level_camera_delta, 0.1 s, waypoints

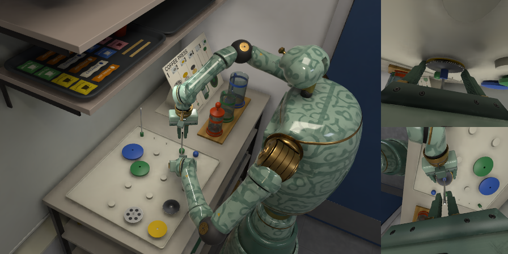R 29 959 1029, 1 100 1, -99 1 -12, 14. L 32 1142 1032, -7 70 71, -100 -1 -9, 86. Base. Camera 1165, 4 66 75, 100 -6 0

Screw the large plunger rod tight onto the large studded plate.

R500499499499430499500 L500500500500500500497 B500500500
